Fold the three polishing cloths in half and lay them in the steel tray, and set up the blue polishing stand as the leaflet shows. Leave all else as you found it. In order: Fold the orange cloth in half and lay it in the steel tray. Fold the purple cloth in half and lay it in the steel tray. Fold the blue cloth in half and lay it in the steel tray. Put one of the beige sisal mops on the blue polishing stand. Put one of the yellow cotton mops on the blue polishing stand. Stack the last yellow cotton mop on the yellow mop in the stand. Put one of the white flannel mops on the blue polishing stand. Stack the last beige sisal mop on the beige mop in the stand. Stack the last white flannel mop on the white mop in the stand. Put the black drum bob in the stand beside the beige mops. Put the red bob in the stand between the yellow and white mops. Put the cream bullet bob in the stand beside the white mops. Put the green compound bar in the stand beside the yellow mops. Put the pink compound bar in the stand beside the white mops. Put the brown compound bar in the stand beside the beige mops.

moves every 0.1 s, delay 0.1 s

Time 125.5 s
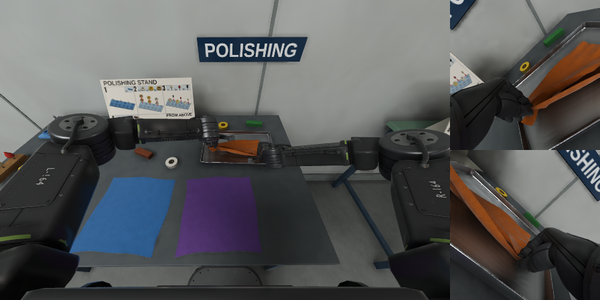C548 R537639363501598522503478598000t513533606i519543606m503543606r490541603l477545592e593562297 L485624364500600500503500400000t513464606i518455606m503459606r489462602l476460591e421559305 E500548

Rt501510497i498495498m500498498
Rt501515495i498492497m500497498
Ri499491497
hold
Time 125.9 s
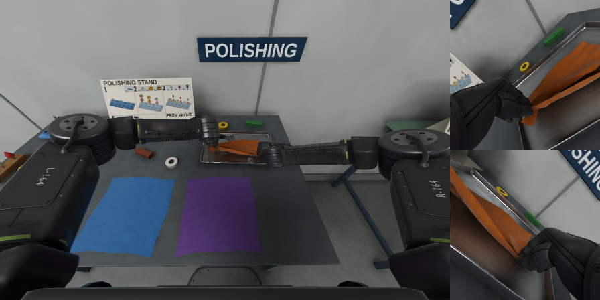C548 R537639363501598521503479598000t512535606i518544606m503542606r490538602l476540592e592561297 L485624364500600500503500400000t513464606i518455606m503459606r489462602l476460591e421559305 E500548

R500498499t502515495m501496498 Lt501483494
R500494500i499491497 L500498500501501500500i498512495
R500488501e500490501 L500496502502502500500
R501482503499500500500m500495498 L500495504503502499500
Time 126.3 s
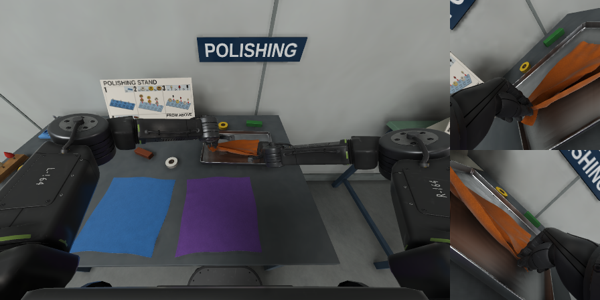C548 R537638363501598521503479598000t512535605i519543606m503542606r490538602l476540592e592561297 L486624364500600500503500400000t513464606i518455606m503459606r489462602l476460591e421559305 E500548

R501476505t501516495 L499493505504502499500t502483494e499497500
R501473506498500500500 L499492505504502500500e500495500
R501472506t502516494i498491496 L499491506504502500500e500495500
R502473507498500500500t502517494i498489496m501494498 L500490507504502500500
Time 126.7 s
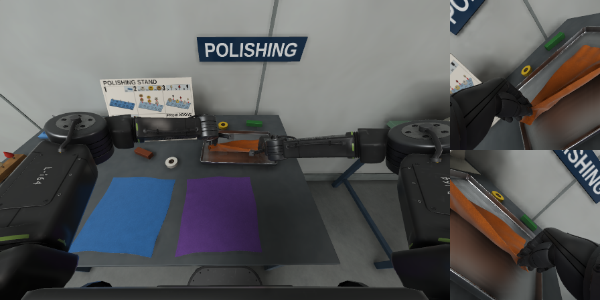C548 R538631365501598519503481598000t512536605i519543606m503541606r490538602l476540592e593556297 L486622366500600504500504400000t512464605i517455606m503459606r489462602l476460591e421558305 E500548

R502473508 L500489508504502500500
R501473509 L500485509504502500500
R500473509 L500483509504501500500
R500473510m501494497 L500480509
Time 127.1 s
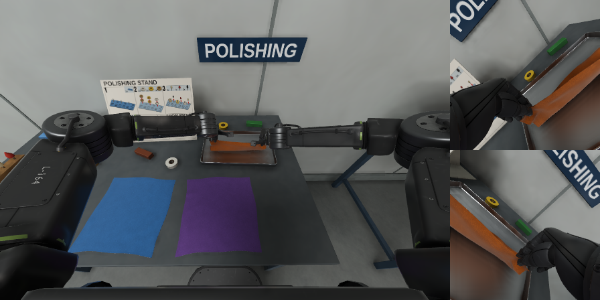C548 R538622368500598518503482598000t512537605i520541605m503540606r490538602l476540592e593550297 L486619369500600508498508400000t512464605i517455606m503459606r489462602l476460591e421557305 E500548

R501474510 L500479509503500500500
R501474511e494485502 L500478510503500500500
R501474511 L500478511503500500500
R501474511 L500477511503500499500e504490501
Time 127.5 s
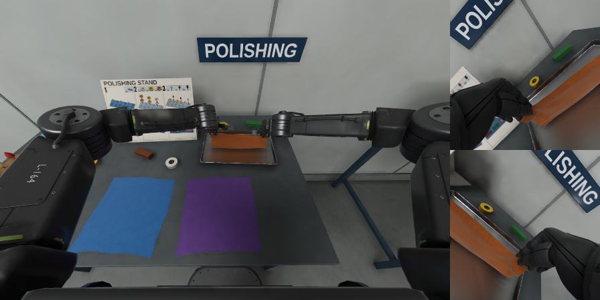C548 R539614372500598518503482598000t512537605i521541605m502540606r490538602l476540592e593546297 L486612373500599512497512401000t512464605i517455606m503459606r489462602l476460591e421554305 E500548

R501473511500500500500 L500476510503500500500e505487501
R501473510 L500476509503500500500
R500473508 L500475508503500500500
R500472506 L500474506
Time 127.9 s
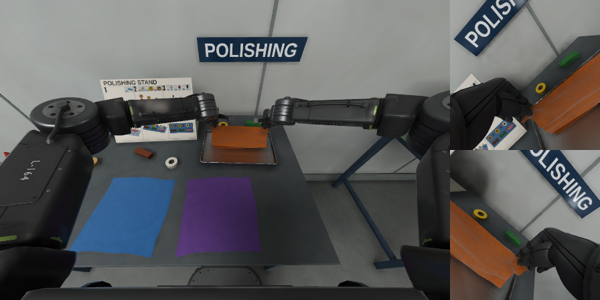C548 R539605376500598517503483598000t512537605i521541605m502540606r490538602l476540592e592540296 L486604377500599515497515401000t512464605i517455606m503459606r489462602l476460591e423550305 E500548

R500472504 L499473504
R500472502 L499473502501500500500
R500472500 L499472500
R500471499e498486497 L499472499
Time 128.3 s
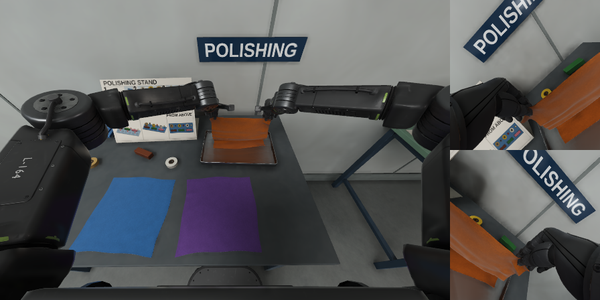C548 R539595378500598517503483598000t512537605i521541605m502540606r490538602l476540592e592537296 L486595380500599517497517401000t512464605i517455606m503459606r489462602l476460591e423546305 E500548

R500471499 L500472499
R499471499 L500471499
R499472499 L500472498e502487498
R500471499 L499472498e503484498
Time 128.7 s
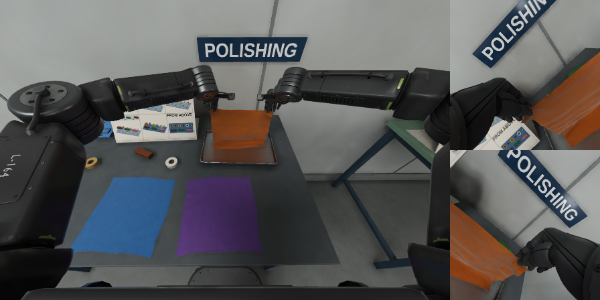C548 R539585378500598517503483598000t512537605i521541605m502540606r490538602l476540592e592532294 L486585380500598517497517402000t512464605i517455606m503459606r489462602l476460591e423542305 E500548

R500472499 L499472499
R500473498 L499473499
R500477498 L499476499
R499481499 L499481499
